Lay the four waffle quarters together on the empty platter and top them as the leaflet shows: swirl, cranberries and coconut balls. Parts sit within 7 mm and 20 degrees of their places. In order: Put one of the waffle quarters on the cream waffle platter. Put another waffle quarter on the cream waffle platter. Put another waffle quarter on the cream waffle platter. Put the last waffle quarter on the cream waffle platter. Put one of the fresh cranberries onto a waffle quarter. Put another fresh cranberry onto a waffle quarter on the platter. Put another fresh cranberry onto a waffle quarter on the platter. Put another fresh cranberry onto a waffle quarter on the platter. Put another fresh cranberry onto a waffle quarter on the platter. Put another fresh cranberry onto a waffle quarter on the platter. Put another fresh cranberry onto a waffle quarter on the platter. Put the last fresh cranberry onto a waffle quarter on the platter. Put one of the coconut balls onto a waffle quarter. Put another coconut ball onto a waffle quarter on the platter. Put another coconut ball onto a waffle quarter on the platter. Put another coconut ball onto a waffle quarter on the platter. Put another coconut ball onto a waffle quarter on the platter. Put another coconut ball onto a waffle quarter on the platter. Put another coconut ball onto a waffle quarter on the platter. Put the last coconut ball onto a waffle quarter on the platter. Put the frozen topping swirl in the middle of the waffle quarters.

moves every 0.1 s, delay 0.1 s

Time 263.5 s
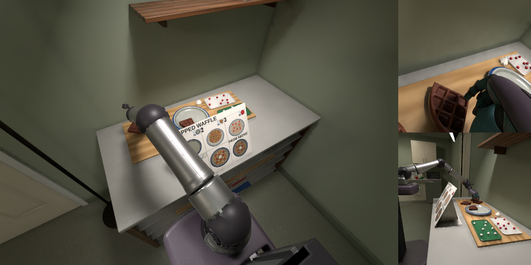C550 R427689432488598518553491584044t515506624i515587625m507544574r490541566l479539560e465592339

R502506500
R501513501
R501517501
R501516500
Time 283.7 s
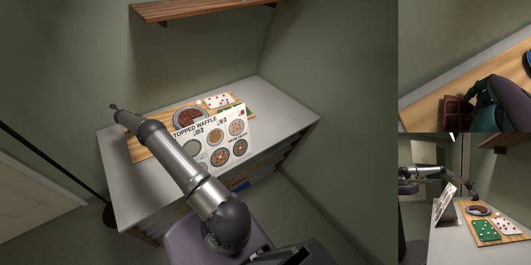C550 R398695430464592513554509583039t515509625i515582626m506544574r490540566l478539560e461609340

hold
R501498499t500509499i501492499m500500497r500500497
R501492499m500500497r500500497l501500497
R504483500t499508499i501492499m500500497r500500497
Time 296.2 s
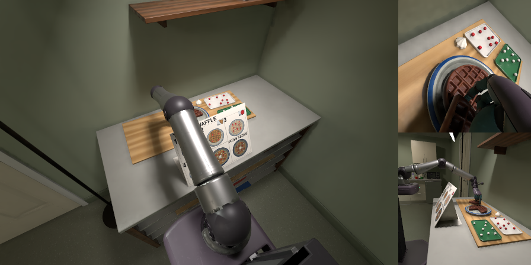C550 R469683442493600495582509557038t515510624i515582625m506545563r490542557l478542552e486593352

R554499507500511500500
R554499507500511500500
R554499507500510500500
R550501506500509500500
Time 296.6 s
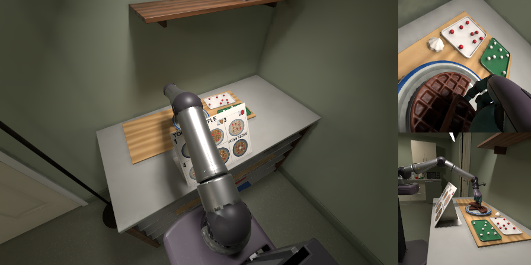C550 R487683444492600496588509546038t515510624i515582625m506545563r490542557l478542552e493592354

R545502506500508500500t499508499r500501499
R535504504
R525504503500503500500
R514503501
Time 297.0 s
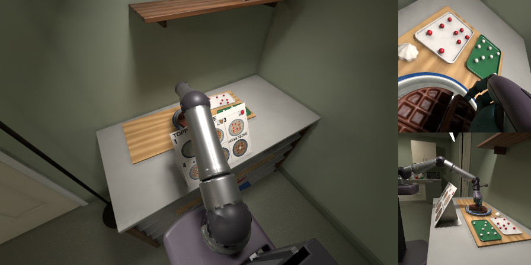C550 R501685446492600497592509538038t514510624i515582625m506545563r490542556l478542552e499593356

hold
R503500499
hold
hold
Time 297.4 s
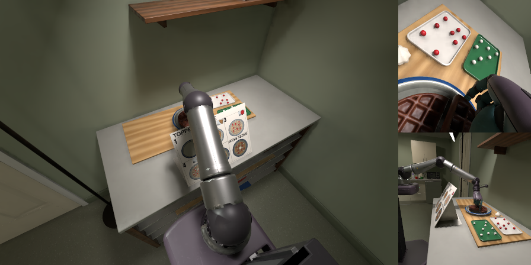C550 R504685447492600497592509538038t514510624i515582625m506545563r490542556l478542552e499593356

hold
R499507499
R498514499t501508500
R497518500
R497515500
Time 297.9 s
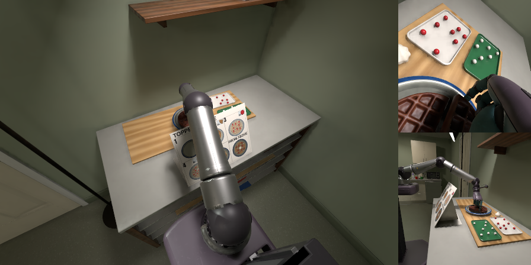C550 R503688447492600497592509538038t514510624i515582625m506545563r490542556l478542552e499596357

R497512500
R498509500
R499506500
R500504499
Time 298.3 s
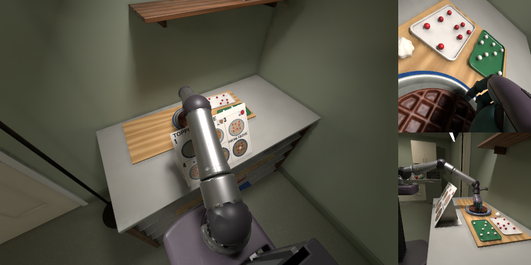C550 R502692447492600497592509538038t514510624i515582625m506545563r490542556l478542552e498599358

hold
hold
R500500499
hold
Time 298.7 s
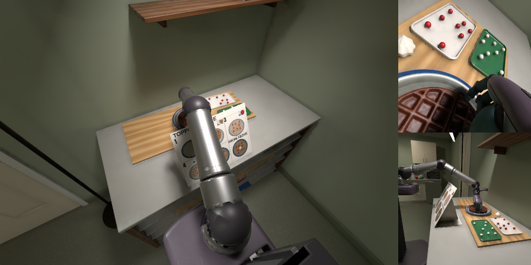C550 R502693447492600497592509538038t514510624i515582625m506545563r490542556l478542552e498599358

hold
hold
hold
hold
R499500499
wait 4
Rt501504500i500496500
Rt499500500i500499500
Rt500498500i500502500
Rt500496500i500504500
hold
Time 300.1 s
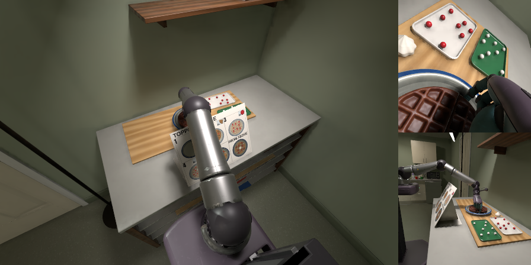C550 R502694447491600497592509538040t514509624i515583626m506545563r490542556l478542552e498600358

hold
Rt500498500
hold
R501496499e503499500
R501490499t500499500e504495500
R501483499t501500500i500501500m500499502r500499501l500499501
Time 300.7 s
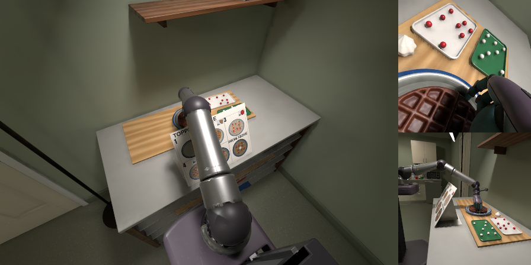C550 R502693447492600497592509538045t514506624i515586626m506545563r490542556l478542552e499599358

R501476499t500501500m500499505r500499504l501498503
R500474498t500501500m500498507l500499503
R500474499t500501500m500499507r500499507l501499506
R500481499m500500506
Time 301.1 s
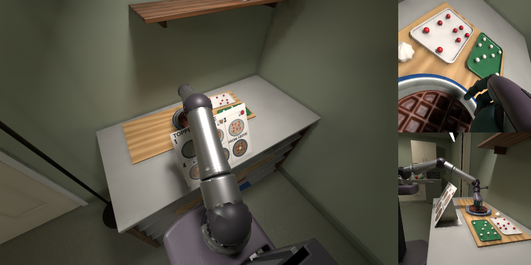C550 R502686447492600497592509538044t515506624i515587626m506543569r490541560l478540555e499594357

R501488499r500499505
Rr500500502
Rm500500501l500500501
hold
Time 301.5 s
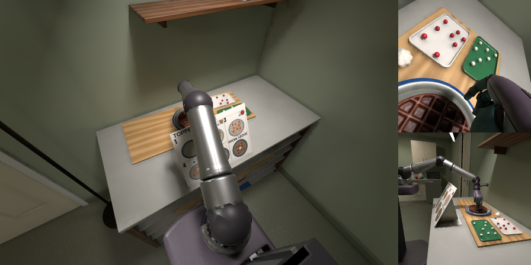C550 R502683447492600497592509538044t515506624i515587626m506544574r490540565l479540559e499593356

R500499499
hold
B500495500
B500485500
B500473500
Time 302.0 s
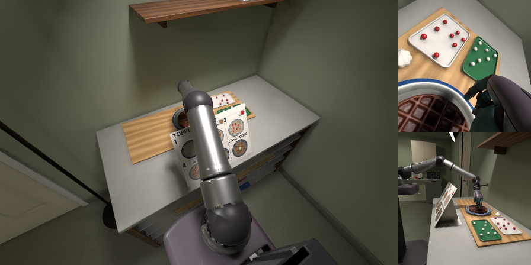C550 R502682447492600497592509538044t515506624i515587626m506543574r490540566l479539559e501592357

B500462500
B500453500
B500445501
B501439501
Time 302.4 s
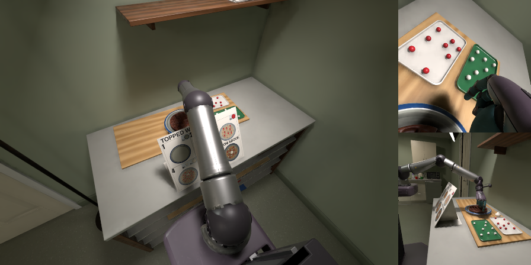C550 R502683447492600497592509538044t515506624i515587626m506543574r490540566l479539559e500593356

B501434500
B500431500
B500430500
B500431501
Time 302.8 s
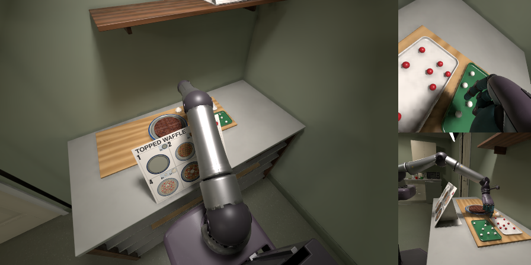C550 R502683447492600497592509538044t515506624i515587626m506543574r490540566l479539559e499593356

B500434500
B500438500
B500444500
B500452501
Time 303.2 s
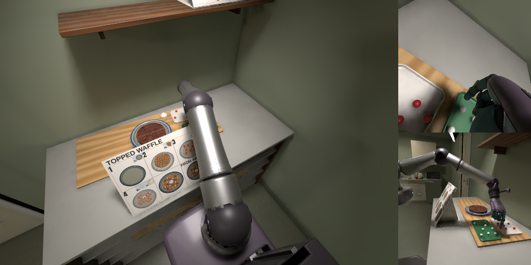C550 R502683447491600497592509538044t515506624i515587626m506543574r490540566l479539559e499593356

B500461500
B501471500
B501482500
hold
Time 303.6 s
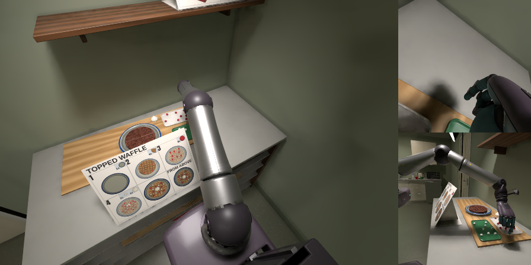C550 R501683447491600497592509538044t515506624i515587626m506543574r490540566l479539559e498593356

hold
hold
hold
hold
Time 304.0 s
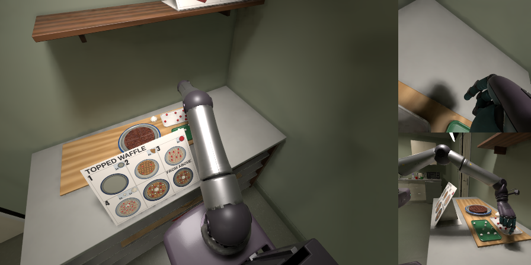C550 R502683447492600497592509538044t515506624i515587626m506543574r490540566l479539559e500593356

hold
R500499499t501498500i500503500
Rt501492500i500510500
Rt500486500i500515499
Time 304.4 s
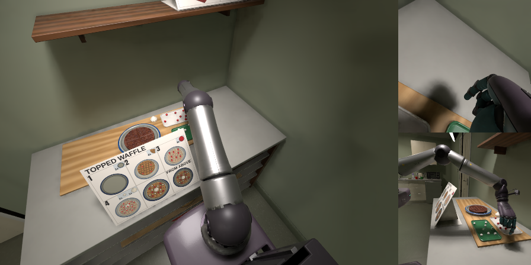C550 R502683447492600497592509538048t515504624i515591626m506543574r490540566l479539559e499593356

Rt500484499i500515498
Rt500489498
hold
hold
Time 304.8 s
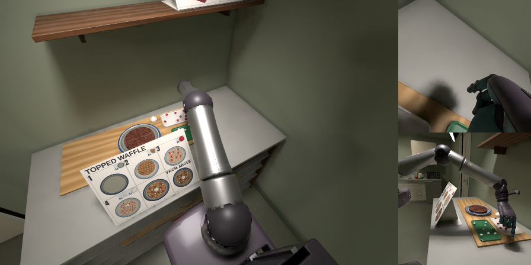C550 R502683447492600497592509538071t515489623i515606624m506543574r490540566l479539559e499593356

hold
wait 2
R493500498500499500500t500504501i500498501
R485501497500497500500t500516501i500489502
R477501496500493500500t500517498i500489502
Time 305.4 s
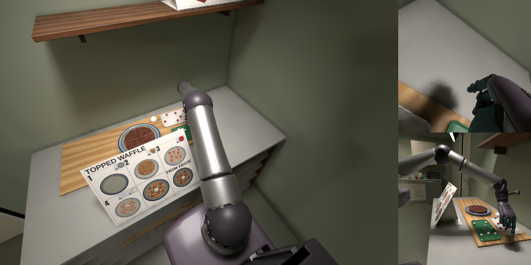C550 R500683447492600497592509539065t515493624i515602625m506543574r490540566l479539559e498593356

R474501496501490499500t500514495i500487499
R473501495501487499500t500511488i500489493
R473501496501486499500t500511485i500489488
R474502495501485499500t501512488i501489484
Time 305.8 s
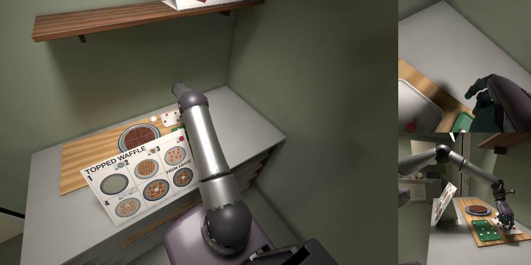C550 R491683446493600496586508551037t516512613i515584619m506543574r490540566l479539559e495591354

R474502496501484499500t501513493i501490488
R474502496501484499500i501490494
R473501496501484499500t501511499i501490498
R473501496501484499500t500503500i500498500
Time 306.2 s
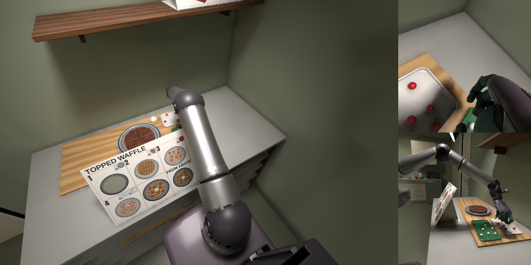C550 R483684445495600496575506565018t517525607i517572608m506543574r490540566l479539559e491589352

R473502495501484499500t500499499i500498499m500500499r500500499l500500499
R474502496501484499500t501501500i501495500m500500501r500500501l500499500
R474502496501485500500t501500500i500495500
R474501496501485500500t500502500i500496500m500500501r500500501
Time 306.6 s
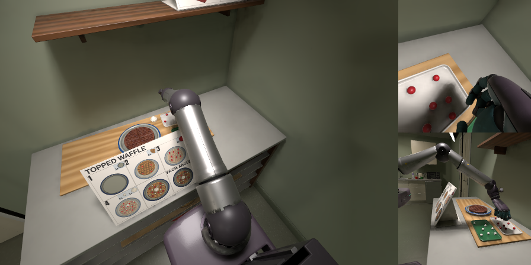C550 R474685444497600496562505578013t518527606i517567608m506543574r490540566l478539559e489588351

R473501496501484500500t500502500
R474501495501484499500t500502499i501497499m500500499r500500499l501501499
R474502495501484499500t500502500i500498500r500500499l501500500
R474502496501484500500t500501499i500497499e497501499
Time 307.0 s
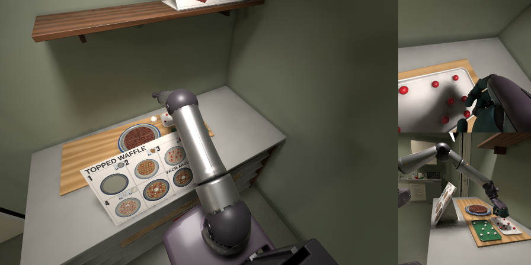C550 R465686443499600497547504588010t518529606i518564607m506543574r490540566l479539559e486587350

R474502496502484500500t500501501i500500501r500500501l500500501e498501500
R475503496502485500500t500502499i500497499r500500499l500501500
R475505496502485500500t500500501i500501501m500500501r500500501l500501500
R475507496501485500500
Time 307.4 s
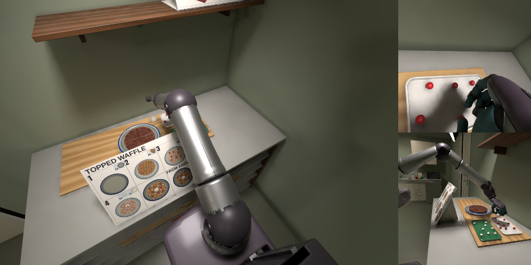C550 R456687442500600498531502595007t517531606i518563607m507543574r490540566l479540559e486587349

R476509496501484500500
R477511496501485500500l500499500
R480514496501486500500
R484519497501489500500
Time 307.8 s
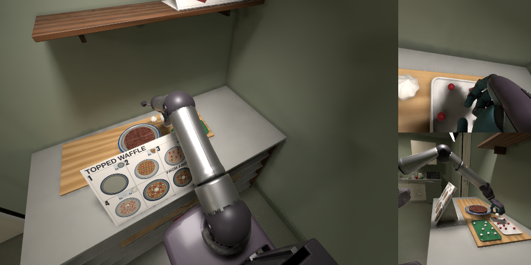C550 R448691441500600499514501599009t517530607i518564608m507543575r490540567l479539559e484589350

R489521498501492500500
R494522498
R498520499
R501514499
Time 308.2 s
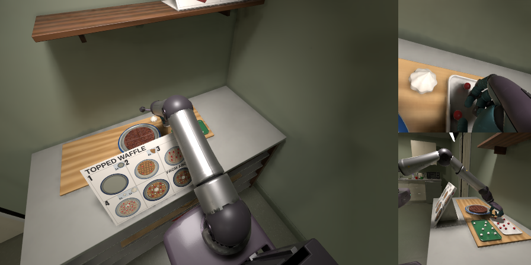C550 R445698440501600500507500600009t517530607i518564608m507543575r490540567l479539559e483594351

hold
hold
hold
hold
Rt500505500i500495500
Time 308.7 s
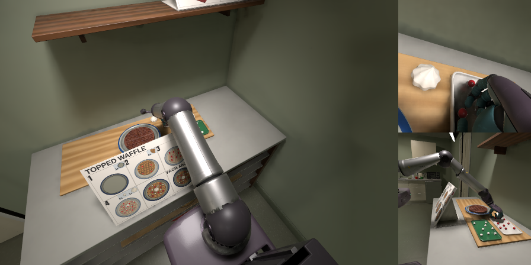C550 R445700440500600500507500600009t517530607i518564608m507543575r490540567l479539559e482595351

hold
Ri500495500
Ri501495500
Rt500499499i500498499m500500499r500500499
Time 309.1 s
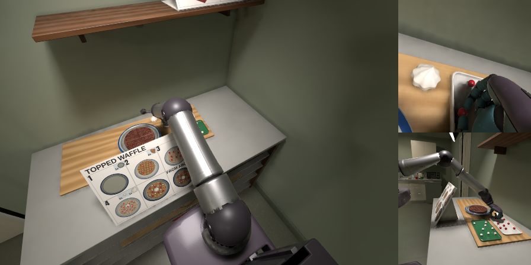C550 R445700440500600500507500600003t517534607i518560609m507543575r490540567l479539559e482595351

Rt501500498i501497498m500500497r500500497l501501498
R500499499
R500494500t500504499i500497499m500500497r500500497l501500497
R500488499t500503499m500500497r500500497l500500498
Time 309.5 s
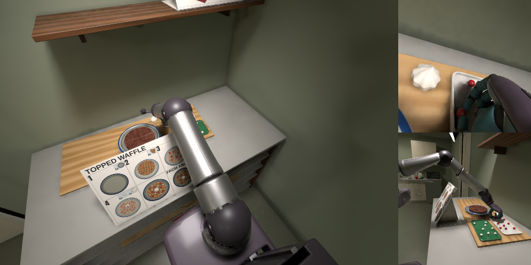C550 R445700440500600500507500600003t518533606i519558607m507543572r490540564l479539557e482595351

R498480497m500500497r500500497l500500498
R494474494t500503499m500500497r500500497l500500498
R485472489i501497499m500500497r500501498l500501498
R477475483r500501498
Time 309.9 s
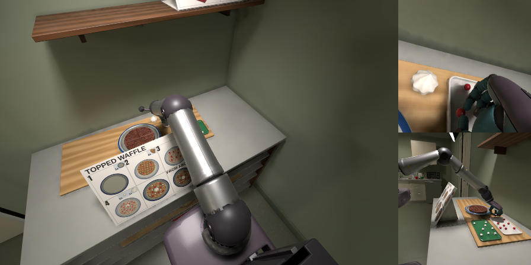C550 R443693439500600500507500600002t518534606i518558608m507543568r490540560l479540555e482590349

R467482475i501496498m500501498l500501499e486488487
R459488470
R452493465
R447496462
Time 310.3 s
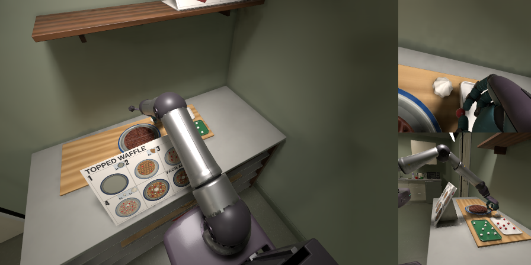C550 R431688430500600500507500600002t518534607i519558608m507544566r490541559l478541554e476586344

R445498460
R445499460
R445500460
R446501460
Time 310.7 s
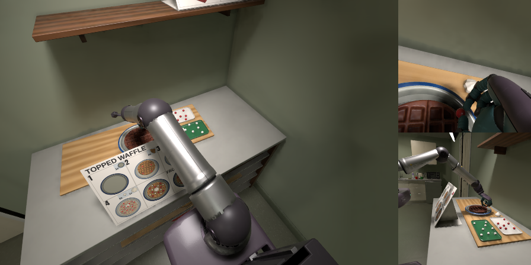C550 R412688418500600500507500600003t518534607i519558608m507544566r490541559l479541554e466587337

R450503463
R457506468e478518486
R468510476e484519492
R478513483
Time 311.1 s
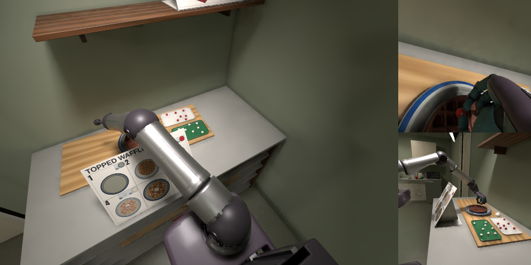C550 R397690407501600500507500600003t518534607i519558608m507544566r490541559l479541554e458593331

R488515490
R495514495500500501500
R500509498
R502504500
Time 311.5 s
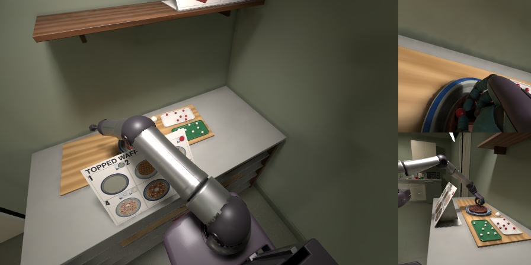C550 R393695405500600500507500600003t518534607i519558608m507544566r490541559l479541554e455597331

hold
hold
hold
hold
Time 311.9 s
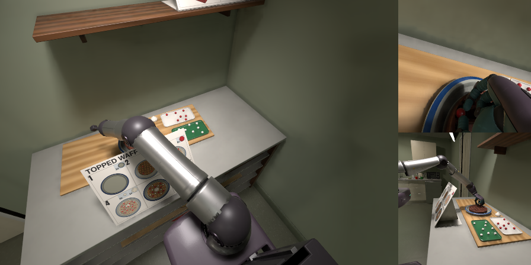C550 R393695405500600500507500600003t518534607i519558608m507544566r490541559l479541554e455597331

hold
R501498500
hold
R502498500
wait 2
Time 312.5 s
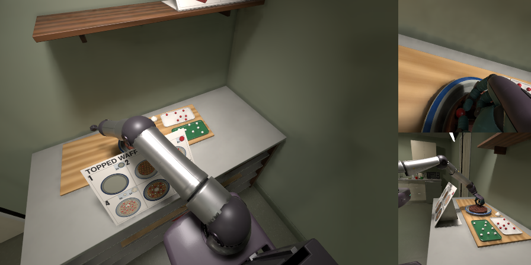C550 R393695405500600500507500600002t518534607i519558608m507544566r490541559l479541554e455597331

hold
hold
R502499500
R504499500
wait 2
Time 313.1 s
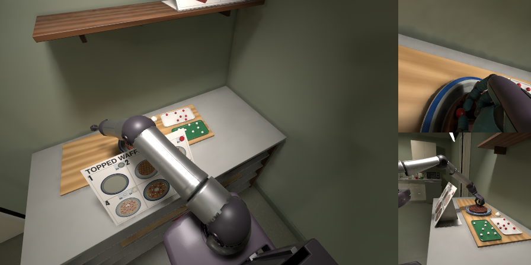C550 R394695405500600500507500600002t518534607i519558608m507544566r490541559l479541554e456596331

hold
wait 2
Rt500502499i500498499
Rt500501500i500499500
Rt500498500i500502500
